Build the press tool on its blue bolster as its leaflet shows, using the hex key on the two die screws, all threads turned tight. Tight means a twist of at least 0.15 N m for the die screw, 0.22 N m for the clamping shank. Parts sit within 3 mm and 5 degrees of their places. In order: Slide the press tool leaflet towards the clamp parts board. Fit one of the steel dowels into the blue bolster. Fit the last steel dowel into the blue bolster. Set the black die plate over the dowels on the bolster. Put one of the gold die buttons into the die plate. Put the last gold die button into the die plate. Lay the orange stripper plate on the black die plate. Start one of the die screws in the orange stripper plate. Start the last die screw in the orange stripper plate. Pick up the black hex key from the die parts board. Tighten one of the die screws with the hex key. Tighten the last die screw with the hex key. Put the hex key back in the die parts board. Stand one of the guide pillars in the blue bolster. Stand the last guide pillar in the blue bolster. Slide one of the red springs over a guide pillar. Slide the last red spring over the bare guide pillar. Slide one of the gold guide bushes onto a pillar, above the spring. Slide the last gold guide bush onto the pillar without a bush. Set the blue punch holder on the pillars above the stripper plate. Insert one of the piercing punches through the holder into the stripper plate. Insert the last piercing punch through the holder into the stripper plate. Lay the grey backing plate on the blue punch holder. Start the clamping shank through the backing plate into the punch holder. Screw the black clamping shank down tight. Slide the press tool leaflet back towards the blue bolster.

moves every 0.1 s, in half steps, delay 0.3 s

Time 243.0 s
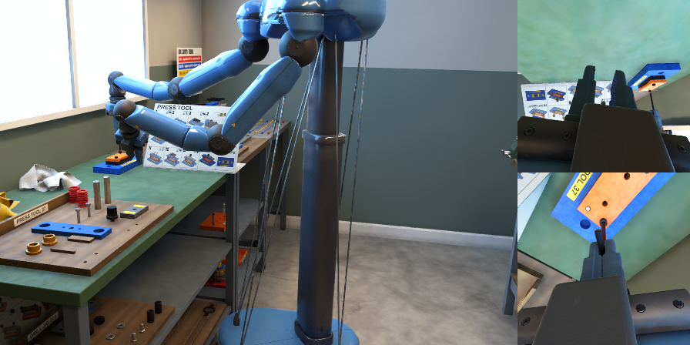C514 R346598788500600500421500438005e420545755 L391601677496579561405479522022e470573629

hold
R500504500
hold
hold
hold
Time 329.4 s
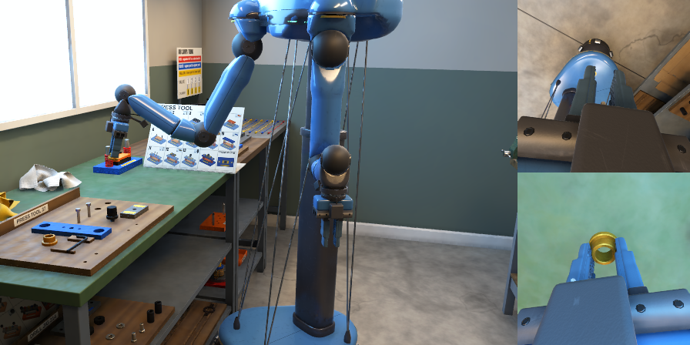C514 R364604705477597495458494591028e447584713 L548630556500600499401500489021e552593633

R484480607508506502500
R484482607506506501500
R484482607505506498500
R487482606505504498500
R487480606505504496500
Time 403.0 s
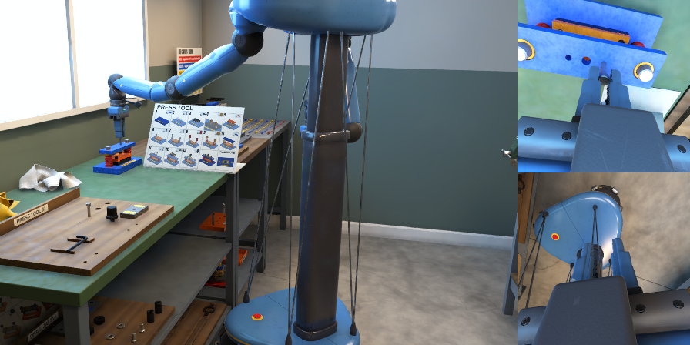C514 R560622808500600500592500538021e590582736 L350601781502600499522500598012e419544744

L500514500
L500506500
L500504500500500500512
hold
hold
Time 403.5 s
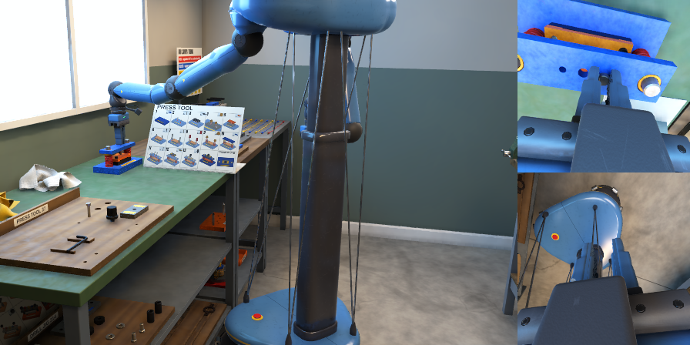C514 R560622808500600500592500538021e590582736 L350608781502600499522500598012e419543744

hold
hold
hold
hold
hold
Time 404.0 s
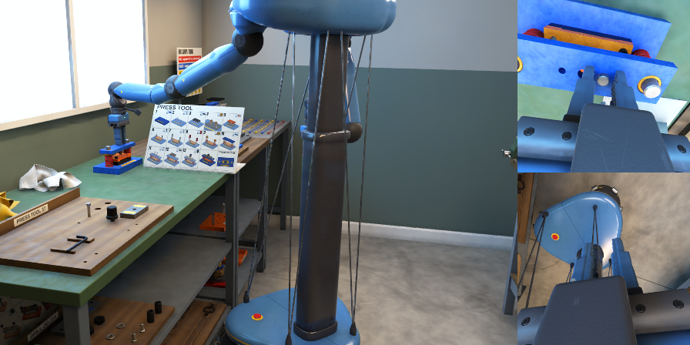C514 R560622808500600500592500538021e590582736 L349609781502600499522500598024e418543744

hold
L500488500
L501472498
L502454483
L504442462501500503500
L509450432502500505500
L512470405503500506500
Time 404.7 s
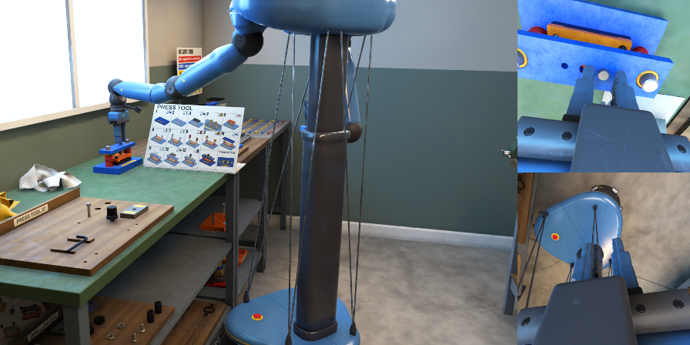C514 R560622808500600500592500538021e590582736 L350605781502600499522500597024e419543744

L513488394503500511500
L512498391504500514500
L509504392501500514500
L511506393500500513504
L512506391499500511500
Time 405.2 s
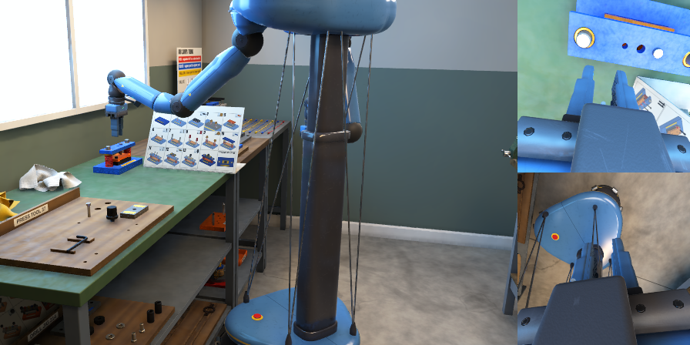C514 R560622808500600500592500538021e590582737 L352596759494600502522499597024e426559732

L512506391498500508500
L514506392497500505500
L514506392495498504500
L514506392494498503500
L514504392495500502500
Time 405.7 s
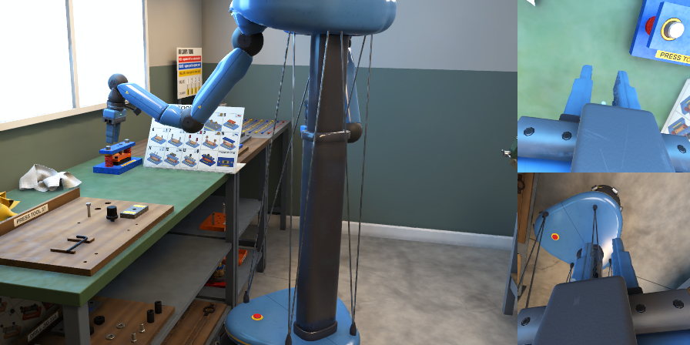C514 R560622808500600500592500538021e590582737 L355597729483599503523501597028e436571716

L514504392496500500500
L514506392494500499500
L515506390495498497500
L516506393496498495500
L516504393496500495500
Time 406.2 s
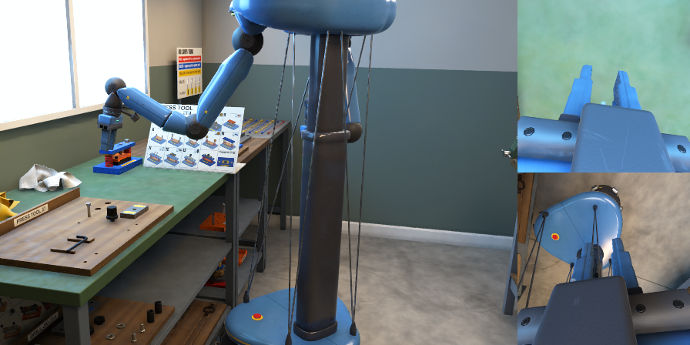C514 R560622808500600500592500538021e590582736 L359599698482598499522506597028e441575705

L516504393496500495500
L517506391497500494500
L516506393497500492500
L516504393499498493500
L517506394500498491500
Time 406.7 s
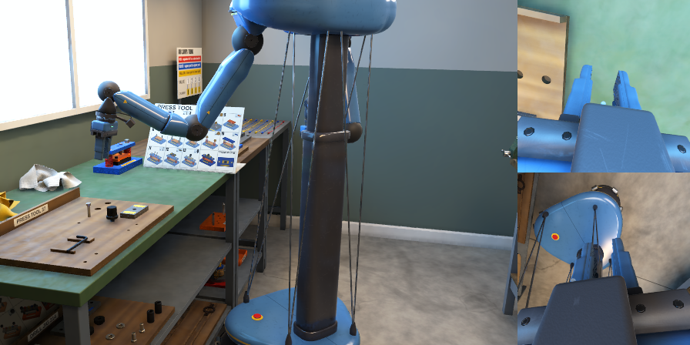C514 R560622808500600500592500538021e590582736 L363600668486599495522508597028e442575694

L517506394503500490500
L517504394502500492500
L516504396502500492500
L516508396505500491500
L516514396504500493500
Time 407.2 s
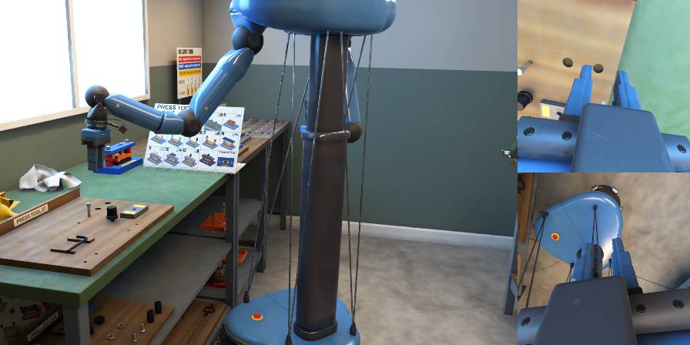C514 R560622808500600500592500538021e590582736 L367602639494600496522505597028e438568680

L515522399502500496500
L512536416
L508546437
L504542466
L502530488
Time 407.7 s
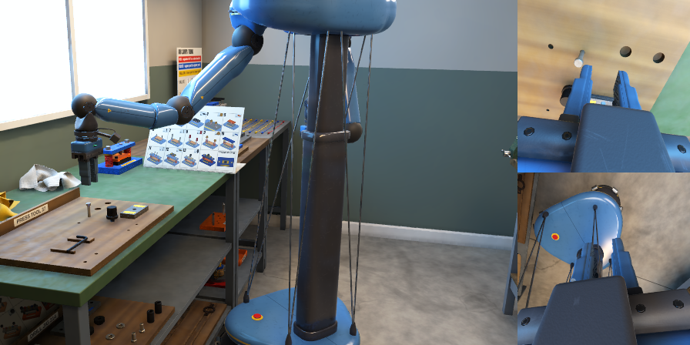C514 R560622808500600500592500538021e590582736 L372607610500600500522500597028e433555663

L498516499
L497504501
L499500502500500500500
hold
hold
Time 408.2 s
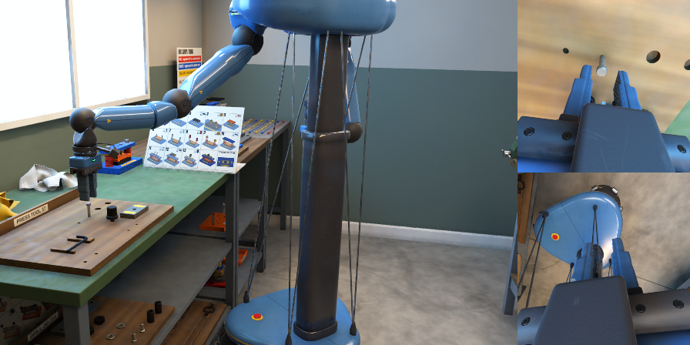C514 R560622808500600500592500538021e590582736 L373615604500600500522500597028e432549657

L499502497
L497508496
L497518496
L498524499
L500520500
L500512500
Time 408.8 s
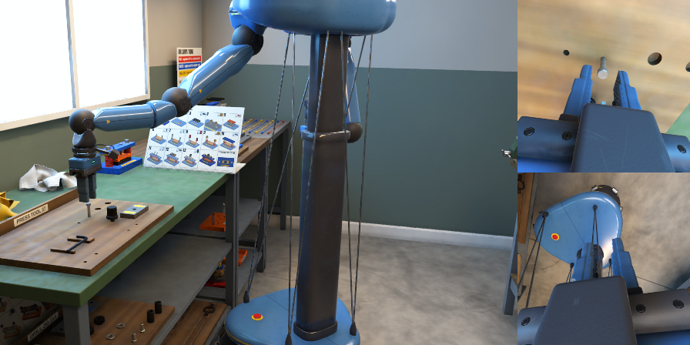C514 R560622808500600500592500538021e590582736 L372616603500600500522500597028e432548656

hold
hold
L500500500500500500472
L500500500
hold
hold
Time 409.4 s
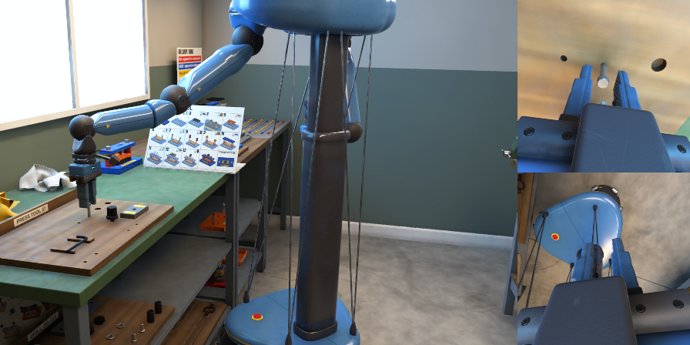C514 R560622808500600500592500538021e590582736 L372620603500600500522500597028e431546655

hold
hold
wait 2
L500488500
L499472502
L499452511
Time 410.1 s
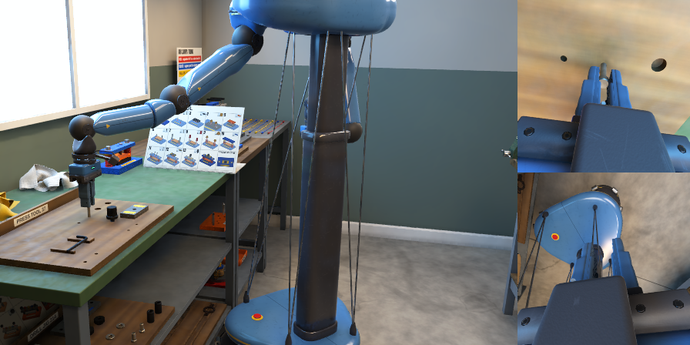C514 R560622808500600500592500538021e590582736 L372620603500600500522500597012e431546655

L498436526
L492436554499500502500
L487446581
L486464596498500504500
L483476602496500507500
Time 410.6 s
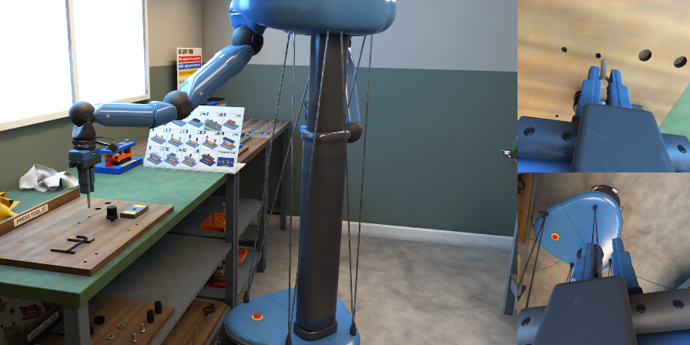C514 R560622808500600500592500538021e590582736 L371609607499600499522501598012e432550658

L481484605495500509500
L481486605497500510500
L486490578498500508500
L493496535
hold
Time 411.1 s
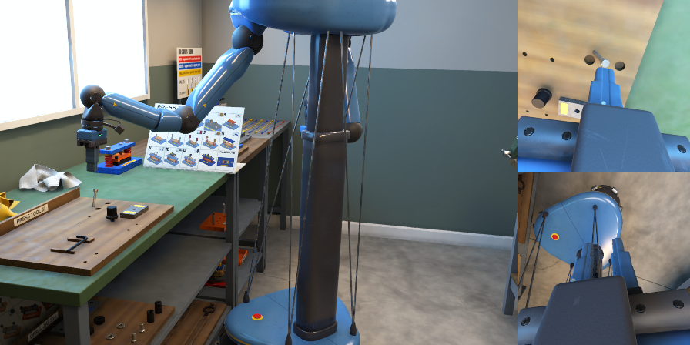C514 R560622808500600500592500538021e590582737 L367600634493600495522506597000e436564674

hold
L501504498500492500500
L501508498502482501500
L504512497504474500500
L505516496504468500500
